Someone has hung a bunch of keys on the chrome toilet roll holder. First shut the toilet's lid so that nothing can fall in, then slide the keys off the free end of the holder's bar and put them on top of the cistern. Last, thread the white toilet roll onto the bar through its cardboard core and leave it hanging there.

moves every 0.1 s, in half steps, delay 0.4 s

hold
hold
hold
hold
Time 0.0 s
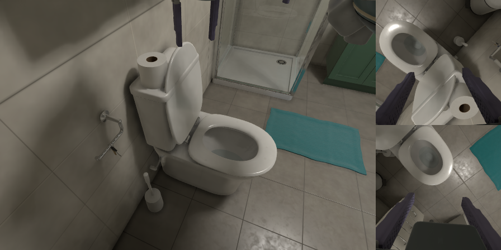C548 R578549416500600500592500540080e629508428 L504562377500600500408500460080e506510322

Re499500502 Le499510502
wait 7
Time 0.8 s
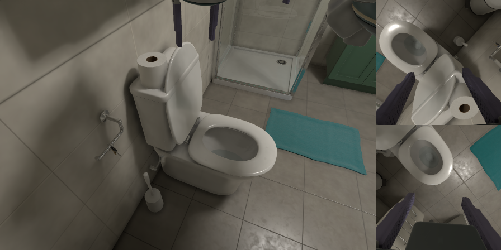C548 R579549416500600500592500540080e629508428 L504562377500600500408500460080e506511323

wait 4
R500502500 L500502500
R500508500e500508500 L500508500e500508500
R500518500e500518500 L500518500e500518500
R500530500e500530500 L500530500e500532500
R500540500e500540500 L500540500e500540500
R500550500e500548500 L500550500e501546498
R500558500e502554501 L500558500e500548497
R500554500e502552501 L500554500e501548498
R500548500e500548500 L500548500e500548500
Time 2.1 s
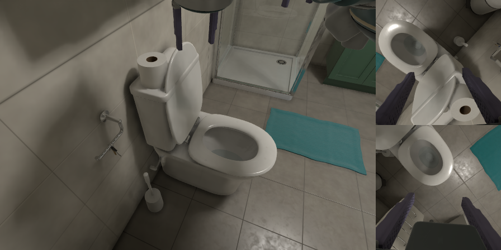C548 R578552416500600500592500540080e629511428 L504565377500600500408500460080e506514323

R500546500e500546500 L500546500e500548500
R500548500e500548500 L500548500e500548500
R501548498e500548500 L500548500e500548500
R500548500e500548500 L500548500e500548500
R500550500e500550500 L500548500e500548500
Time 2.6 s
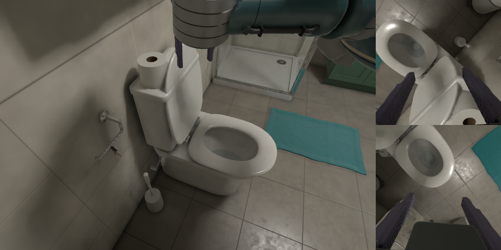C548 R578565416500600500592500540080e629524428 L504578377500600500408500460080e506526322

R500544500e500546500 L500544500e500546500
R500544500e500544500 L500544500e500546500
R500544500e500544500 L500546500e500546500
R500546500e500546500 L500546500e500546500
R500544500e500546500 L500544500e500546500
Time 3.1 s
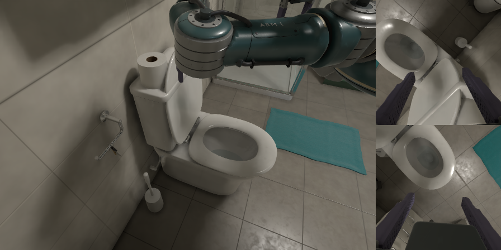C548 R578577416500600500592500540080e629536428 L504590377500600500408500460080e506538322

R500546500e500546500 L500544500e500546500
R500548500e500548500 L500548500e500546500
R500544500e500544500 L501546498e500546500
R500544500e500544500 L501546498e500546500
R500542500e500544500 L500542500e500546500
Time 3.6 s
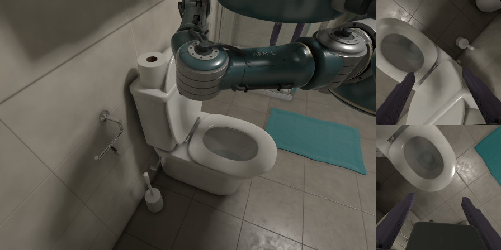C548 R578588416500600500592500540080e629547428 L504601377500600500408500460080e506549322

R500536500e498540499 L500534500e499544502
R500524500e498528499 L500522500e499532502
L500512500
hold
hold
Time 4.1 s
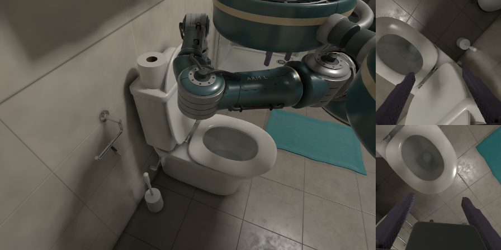C548 R578599416500600500592500540080e629558428 L504613377500600500408500460080e506561322

hold
hold
L499500504502502501500
L494498513506506502500
L486496530511514506500
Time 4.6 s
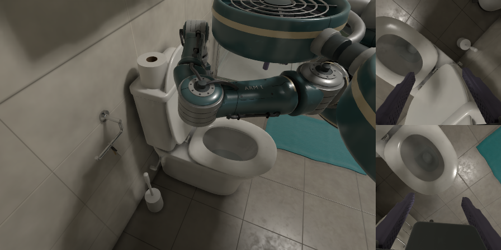C548 R578602416500600500592500540080e629562428 L504616377500600500408500460080e506565322

L478492546517524508500
L500500500500500500500
hold
hold
hold
hold
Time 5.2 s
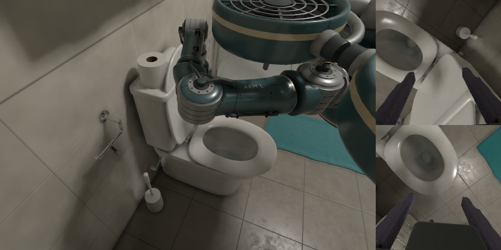C548 R578602416500600500592500540080e629562428 L501614383497600508405499470080e505565324

R503500503 L498500506502502501470
R524500514 L492498529513508503500
R547500528 L482494557526516506500
R561500536 L477492574532520508500
R564500536 L476490578534520509500
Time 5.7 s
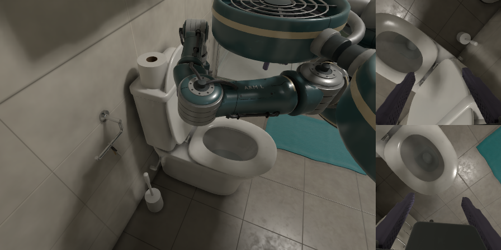C548 R578602416500600500592500540080e629562428 L503615380498600503407500464080e506565323

R562500535 L476482578537520509500
R558500534 L476472578537520509500
R538502523 L477458576537522509500
Re509510502 L477444576534522509500
R502500501 L477428576534520509500
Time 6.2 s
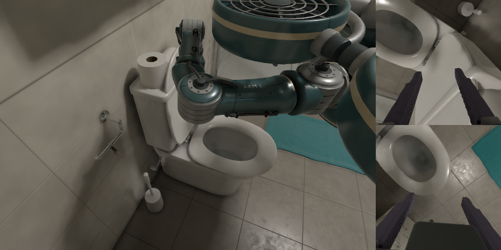C548 R591602423500600500592500540080e640563432 L498613395495597526403501477051e505565324

L477418576535520508500
L480424576537520509500
L480440576537520509500
L478466575534520509500
L480486569532520508500e501504524
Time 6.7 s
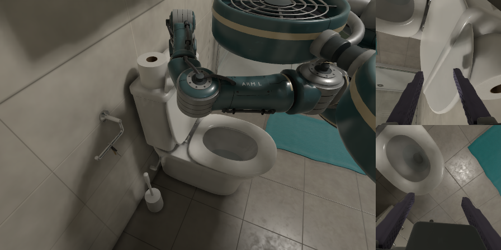C548 R597602427500600500592500540080e647566434 L492600414496584554400498496050e505565328

L486496546523512506500
hold
L499502502
L500502500500500500500
hold
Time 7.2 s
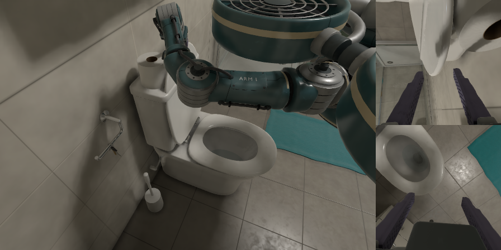C548 R597602427500600500592500540080e647566434 L488590432503566575401491512050e504564336

hold
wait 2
Le497510503
Re499502502 Le501518506
Re499502502 Le499522507
Re499500502 Le501522508
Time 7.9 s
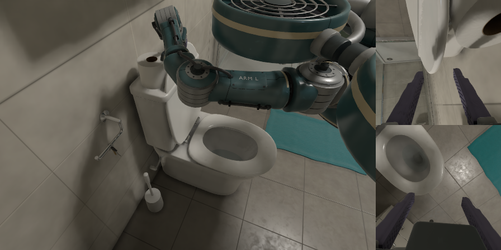C548 R597602427500600500592500540080e647566434 L487590433503564577401490512050e504565336

Le502522507
Le502524510
Le502524510
Le503524513
Le504526514
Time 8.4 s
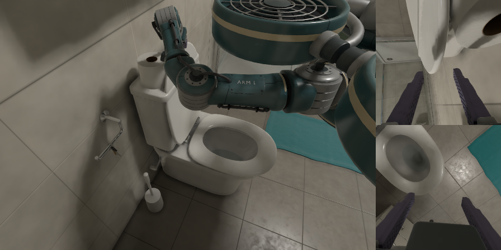C548 R597602427500600500592500540080e647566434 L487590433503564577401490512050e504568337

Le506530518
Le506526515
hold
hold
hold
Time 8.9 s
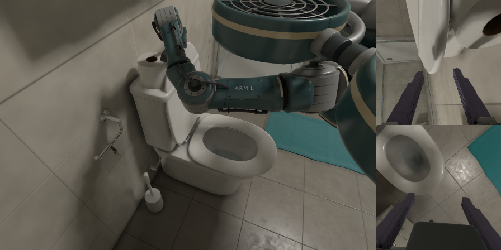C548 R597602427500600500592500540080e647566434 L487590433503564577401490512050e505574340

L502524530
L505550558
L513560567500504500500
L522552546503508500500
L547530496507518498500
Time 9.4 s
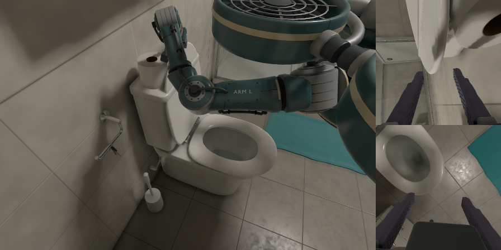C548 R597602427500600500592500540080e647566434 L487590433503564577401490512050e506578342

L573512451509528495530
L587502424514534496500
L594504419515538494500
L591508422517540495500
L588512429518540497500
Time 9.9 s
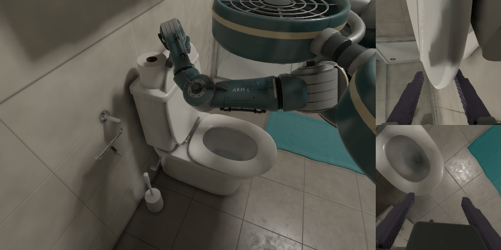C548 R597602427500600500592500540080e647566434 L492601443508563578402490518050e508583348

L586520431517540498500e512496428
L586528431514540501500e518512443
L586534431513542506500e525530453
L586542431512542507500e529540461
L586550431511542509500e529540467
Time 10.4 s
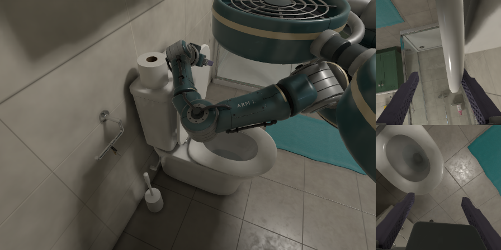C548 R597602427500600500592500540080e647566434 L513603425534552579412489545071e508583325

L584558431508540512500e528534471
L581566434506540515500e527530476
L580574436503538518500
L576582438501536524500
L575590439500534526500
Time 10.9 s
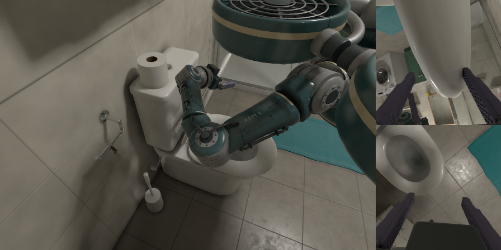C548 R597602427500600500592500540080e647566434 L534611408557545569432478570080e513590313

L569598443499530530500
L564602446499524530500
L556606450499520533500
L552610455498516534500
L544612461500510536500
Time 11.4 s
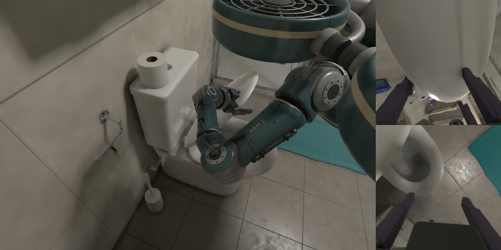C548 R597602427500600500592500540080e647566434 L553629393567554551462466586080e520596307

L538614466504506537500
L531616468507502536500
L526616474511502537500
L519620477513500538500e589542479
L513620480514500537500e594540486
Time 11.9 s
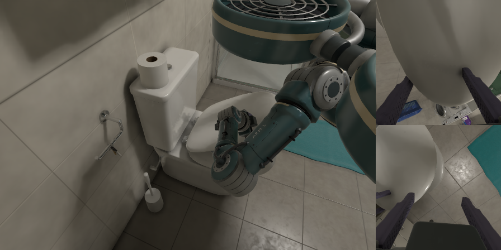C548 R597602427500600500592500540080e647566434 L567656381557571540487459590080e526600303

L508616483512500536500
L503604487512500533500
L501582493510500529500
L502560494508500522500
L501538496504500514500
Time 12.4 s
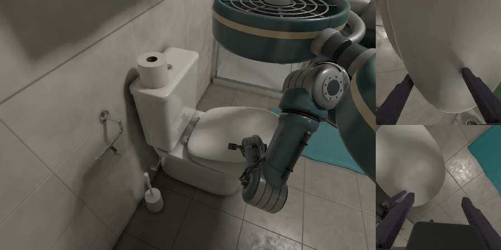C548 R597602427500600500592500540080e647566434 L574685375535581547502449586080e545610298

L500522497502500510500
L497512500502500507500
L497510500
L497508500502500504500
L497508500502500504500
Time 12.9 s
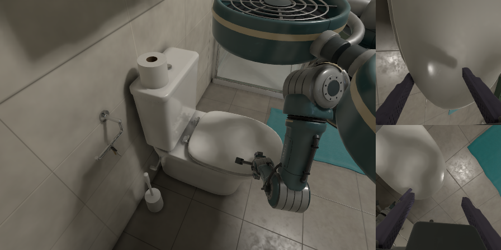C548 R597602427500600500592500540080e647566434 L575704372518582554514444581080e559616301

L495504496
L496502492500500503500
L498500490
L501498493
hold
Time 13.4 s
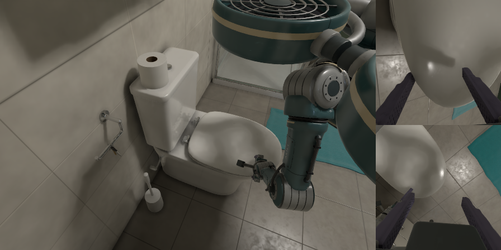C548 R597602426500600500592500540080e647566434 L575707372514582555517443580080e562617302

hold
hold
L491472485499498504500
L476442473498498509464
L443438469497498513500
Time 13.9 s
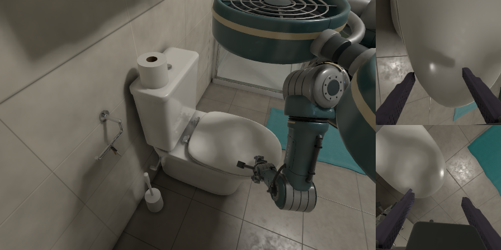C548 R597602427500600500592500540080e647566434 L575707371513582556517443580080e562616301

L412454478496498517500e478466467
L389466491497498520500e467476481
L384472494497498520500
L381474492497496520500
L380474493497496520500
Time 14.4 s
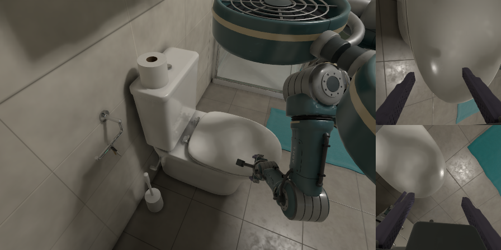C548 R597602426500600500592500540080e647566434 L568698366508584554520445581080e562610294

L380472493495496522500
L380472493495496522500
L381474492495496522500e456482503
L381474492497498520500e457482506
L380472493497498520500e457482509
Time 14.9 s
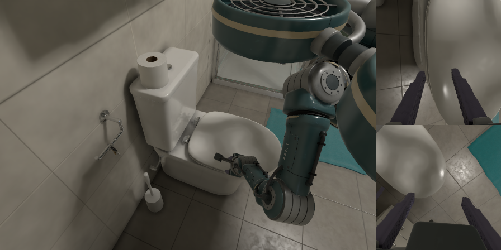C548 R597602427500600500592500540080e647566434 L539691364492585552527452583044e551605291

L381470492495496522500e456480510
L384468491496496525500e461480510
L385464487496496525500e467480509
L388458487494496526500
L390454483495496529500
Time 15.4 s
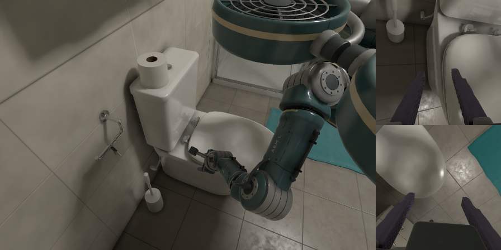C548 R597602427500600500592500540080e647566434 L509684362476584548533460586044e539600292

L390448481495494532500
L395442477494494533500
L396434476492494535500
L399432473492494535500
L400428471493494538500
